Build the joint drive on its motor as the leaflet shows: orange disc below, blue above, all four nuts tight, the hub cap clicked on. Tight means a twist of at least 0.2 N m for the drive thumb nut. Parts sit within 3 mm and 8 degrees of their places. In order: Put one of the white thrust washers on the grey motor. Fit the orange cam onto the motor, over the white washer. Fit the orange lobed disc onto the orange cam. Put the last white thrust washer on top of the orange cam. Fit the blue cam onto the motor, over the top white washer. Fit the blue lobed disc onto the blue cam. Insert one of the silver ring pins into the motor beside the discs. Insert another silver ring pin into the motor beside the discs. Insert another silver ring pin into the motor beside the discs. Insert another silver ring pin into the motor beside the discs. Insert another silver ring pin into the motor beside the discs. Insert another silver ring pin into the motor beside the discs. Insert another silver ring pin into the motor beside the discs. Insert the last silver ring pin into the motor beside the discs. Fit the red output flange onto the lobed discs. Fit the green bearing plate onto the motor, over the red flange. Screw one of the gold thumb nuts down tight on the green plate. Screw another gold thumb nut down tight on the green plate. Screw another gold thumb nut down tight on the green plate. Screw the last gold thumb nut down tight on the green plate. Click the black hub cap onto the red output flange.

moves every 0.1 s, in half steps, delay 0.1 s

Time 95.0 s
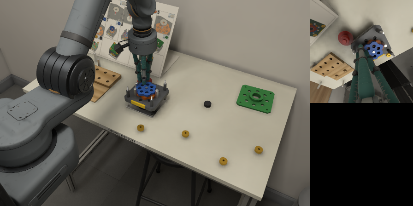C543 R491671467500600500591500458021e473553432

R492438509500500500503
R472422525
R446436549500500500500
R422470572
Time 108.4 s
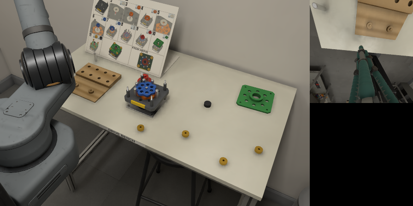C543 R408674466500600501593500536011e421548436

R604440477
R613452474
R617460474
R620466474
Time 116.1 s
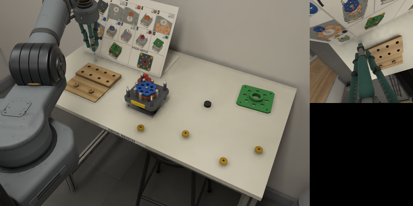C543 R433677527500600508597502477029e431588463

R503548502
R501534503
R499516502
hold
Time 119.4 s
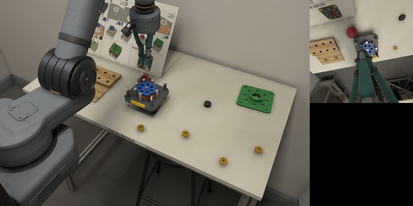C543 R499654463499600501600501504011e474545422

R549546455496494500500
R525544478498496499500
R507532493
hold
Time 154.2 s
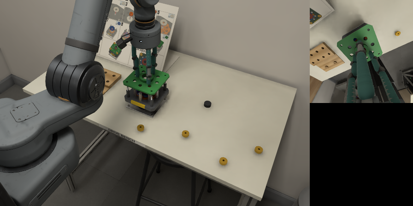C543 R493659456500600500596500473051e475544418

R500500500500502500500
R502506501
R502512501
R502514501
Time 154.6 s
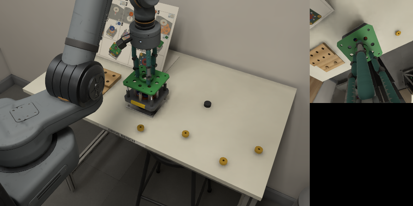C543 R494661456500600500596500472051e475545419

R500512500
R501510498
R500508500
R500508500
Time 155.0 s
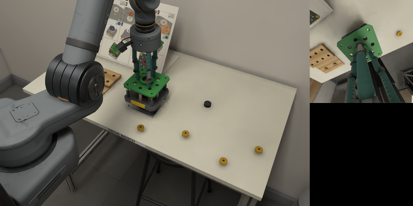C543 R494663456500600500596500472051e476546420

R498508499
R500506500
R500506500
hold
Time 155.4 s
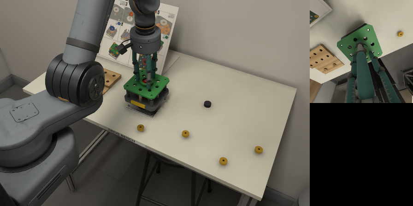C543 R494665456500600500596500472051e476547421

R500500500
hold
hold
R500510500
R500520500
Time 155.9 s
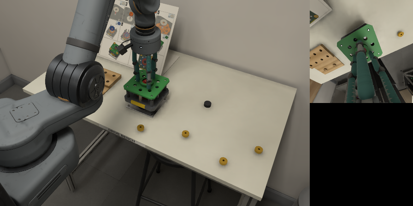C543 R494666456500600500596500472051e476547421

R500518500
R500508500
hold
hold
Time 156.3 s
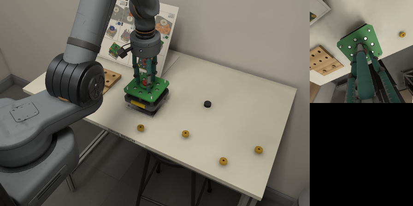C543 R494668456500600500596500472051e477548422

R500502500500500500510
hold
hold
hold
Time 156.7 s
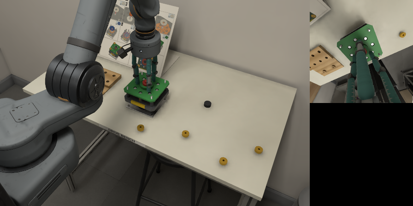C543 R494668456500600500596500472061e477548422

R500496500
R500478500
R500458500
R498434492500492500500
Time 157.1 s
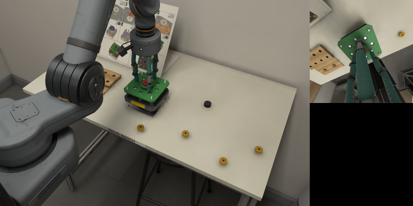C543 R494662456500600500596500473061e476546420

R496426476500480500477
R491458443500452500500
R487502412497424501500
R486534397497414501500
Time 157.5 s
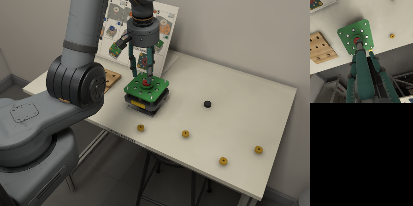C543 R492655445501600500600499506048e473539408

R487548400499416502500
R488562410499422502500
R489572423499432502500e533528500
R492578448497456501500e532540520
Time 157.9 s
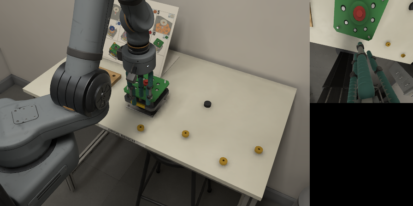C543 R488670424500600500577500564038e478540403

R495578474499478502500e530554531
R498562492500492500500e520548529
R499542497500498500500e511536516
R499520502e505518508
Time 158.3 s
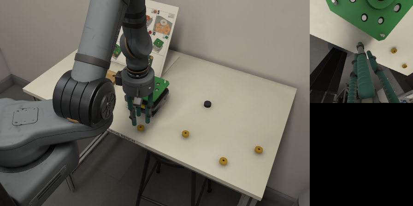C543 R488682422500600500573500568038e482550409

Re502506501
hold
hold
R501518498
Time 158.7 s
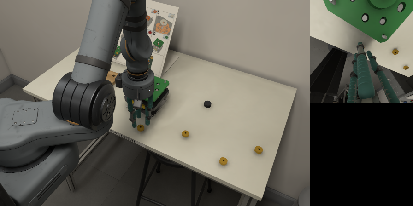C543 R488683422500600500573500568038e483551409

R501536498
R501540498
R500532500
R500518500
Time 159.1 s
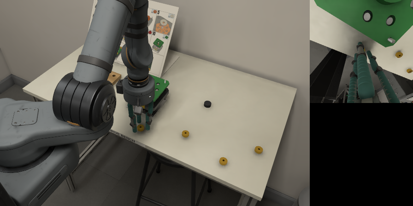C543 R488690422500600500573500568038e485557414

hold
hold
hold
R500500500500500500480
hold
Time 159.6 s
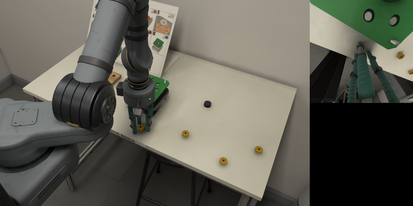C543 R488691422500600500573500568037e485558414

hold
hold
hold
hold
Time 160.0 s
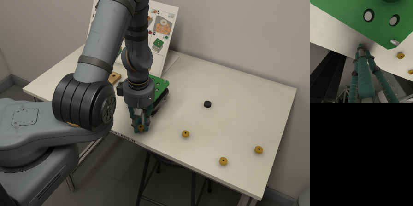C543 R488691422500600500573500568025e485558414

hold
hold
R500496500500500500504
R500476500500498500500e495482474
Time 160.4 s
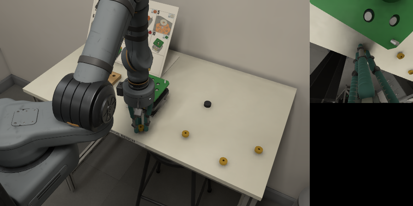C543 R488690422500600500573500568024e485558414

R502450504500494500500
R509422513500480500500
R515404526500460500500
R523398543500436500500
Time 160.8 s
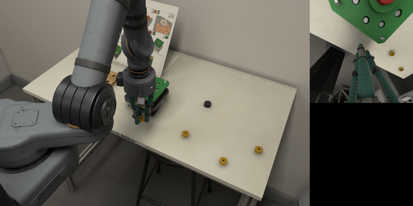C543 R490675425500600501561499579024e481546403

R531406557498416499500
R535432562498408499500
R532466558500414500500
R522504537500444500500
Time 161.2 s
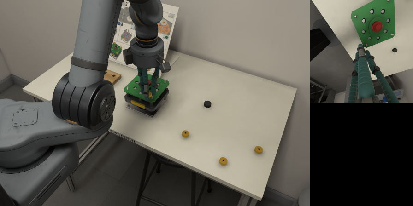C543 R498660438499600500497500600024e480543400

R510528518500474500500
R503522507
hold
hold
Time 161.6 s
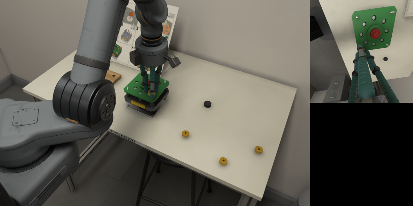C543 R498664439499600500491500600024e482545403

hold
R500504500
R500508500500498500500
R500508500
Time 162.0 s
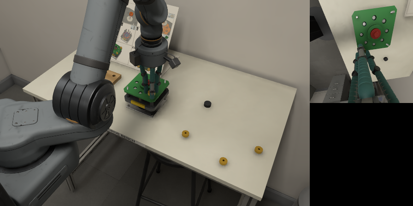C543 R498664439499600500491500600024e482546404

R500508500
R500508500
R500510500
R500508500
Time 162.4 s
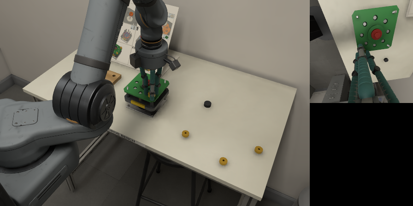C543 R498667439499600500490500600024e483547405

R500506500
hold
R500502500
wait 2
R500502500500548500500
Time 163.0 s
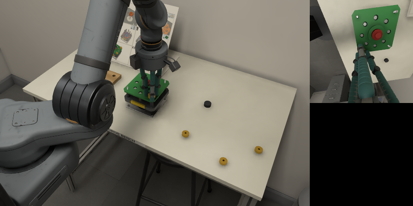C543 R498667439499600500490500600024e483547405

R500502500500598500500
R500502500500616500500
R500502500500616500500
R500502500500616500500
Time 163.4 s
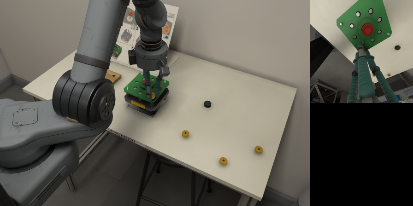C543 R498667439500600500555500583024e482546406

R500502500500616500500
R500502500500616500500
R500502500500618500500e502502501
R500502500499618502500
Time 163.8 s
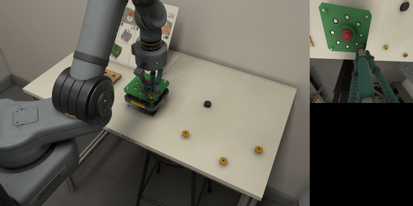C543 R498667439500600500599500512024e482546407

R500502500502616501500
R500502500500616500500
R500502500500616500500
R500502500502616501500
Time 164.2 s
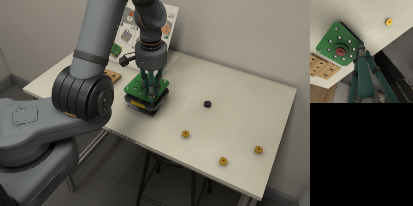C543 R498667439500600500572500431024e482545408

R500502500502616501500
R500502500500616500500
R500502500499616502500
R500502500500616500500
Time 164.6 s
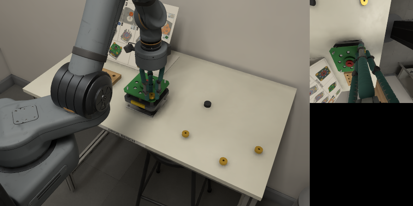C543 R498667439500600500483500401024e482544410

R500502500500616500500
R500502500500616500500
R500502500500616500500
R500502500502616501500
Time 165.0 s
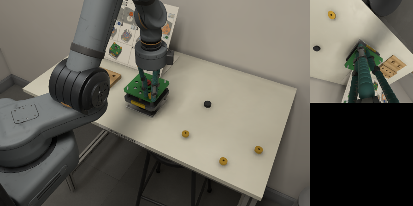C543 R498667439500600500414500450024e481544411

R500502500500616500500
R502502501500616500500
R500502500500608500500e500500500
R502502501500568500500
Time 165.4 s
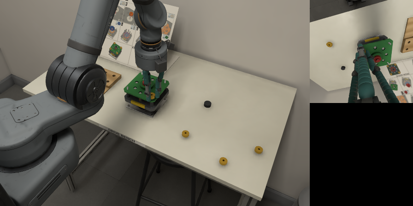C543 R498667439501600500405501531024e480543412

hold
R500502500500504500500
hold
hold
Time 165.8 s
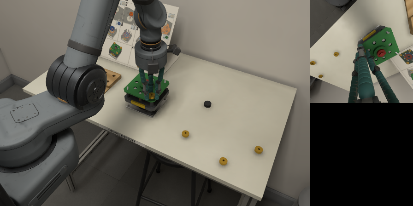C543 R498667439500600500409500542024e480543412

R500502500500500500510
R502502501500500500506
hold
hold
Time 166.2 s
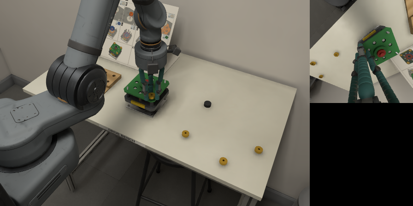C543 R498667439500600500409500542031e480543413

R500498500500492500500
R498500499500452500500
R500500500500408500500
R500500500500386500500
